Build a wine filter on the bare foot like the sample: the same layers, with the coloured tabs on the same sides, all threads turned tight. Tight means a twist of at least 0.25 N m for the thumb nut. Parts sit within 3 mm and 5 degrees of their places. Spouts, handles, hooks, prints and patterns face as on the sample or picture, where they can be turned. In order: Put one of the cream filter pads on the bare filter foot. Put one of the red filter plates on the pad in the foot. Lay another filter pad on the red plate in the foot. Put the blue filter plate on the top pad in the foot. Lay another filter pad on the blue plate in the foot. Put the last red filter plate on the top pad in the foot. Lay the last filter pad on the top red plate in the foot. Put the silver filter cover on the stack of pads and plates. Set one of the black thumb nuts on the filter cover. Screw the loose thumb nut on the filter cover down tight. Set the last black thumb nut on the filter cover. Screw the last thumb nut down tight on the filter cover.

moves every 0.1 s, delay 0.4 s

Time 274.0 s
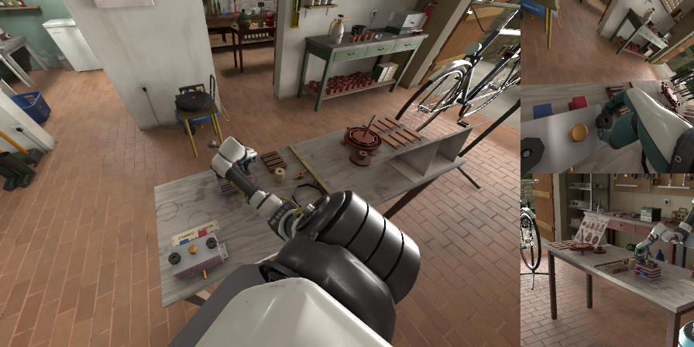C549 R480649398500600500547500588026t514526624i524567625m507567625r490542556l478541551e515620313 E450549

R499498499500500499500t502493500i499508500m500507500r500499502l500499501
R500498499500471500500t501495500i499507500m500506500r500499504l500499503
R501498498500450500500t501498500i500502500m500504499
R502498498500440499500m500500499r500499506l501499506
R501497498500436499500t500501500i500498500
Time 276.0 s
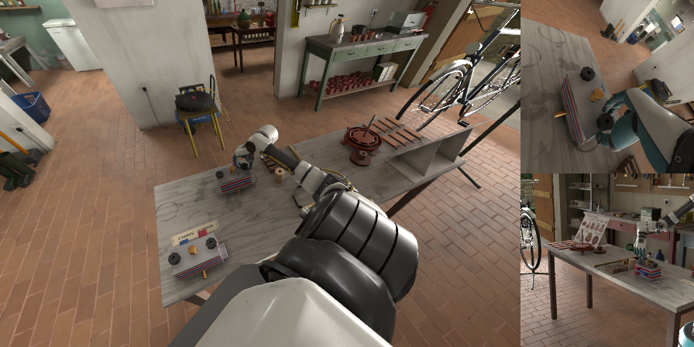C549 R479649397502600501409501541040t515519624i523574626m507574625r490540566l479539559e550603327 E450549

R499498498500459500500t500505500i500494500m500495500
R500498498500464500500t500499500i500498499m500496500
R500498497500476499500t499501499i500497499m500501500
Rt500515496i499490497m500495498r500500498l500500499
R502498496501497498500t502529491i498484496m500490496r500500497l500500497
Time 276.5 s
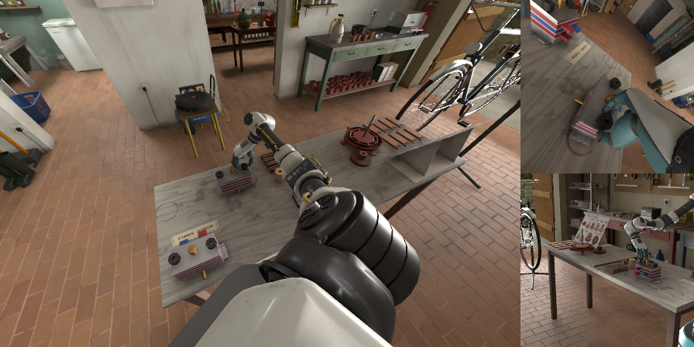C549 R479649398501600501409501458032t515523624i523570626m506570625r490540566l479539559e529598337 E450549

Rt504534487i498481494m500487494r500500497l501500497
Rr500500497
R501498497500501499500t506535486i498480493m499485493r500500497l501501498
R502498497500510499500r500500497l500501498
R502498497501523499500i497480494r500500497l500500498
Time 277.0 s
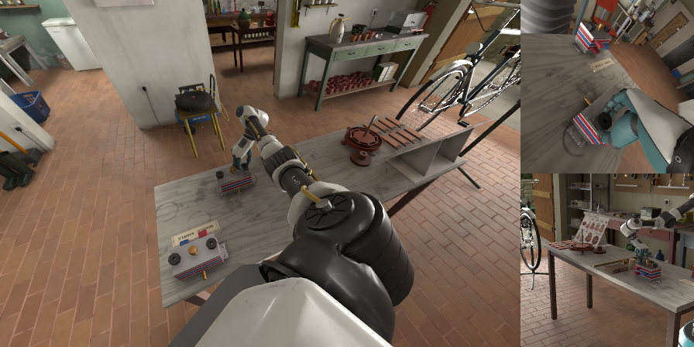C549 R479649398500600501428500430025t514526624i523568625m506565624r490540564l479539558e514591341 E450549

R502499497501534500500i496481494r500501497l500500498
R502499497501541500500
R502499498500547500500
R501499497501550500500t509535486r500501498l500501499
R501499497501551501500
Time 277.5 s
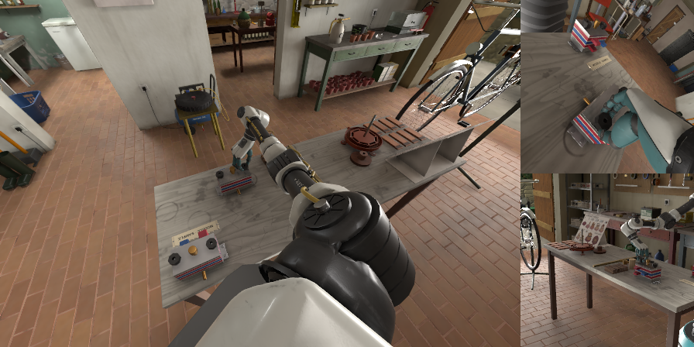C549 R479649397501600501421501438024t513526624i525566625m506564624r490540560l479540554e519594339 E450549

R500498496501550501500
R500498496501549501500i498480493r500501499l500501499
R499498496501548501500
R499498496501548501500
R498498496501550501500
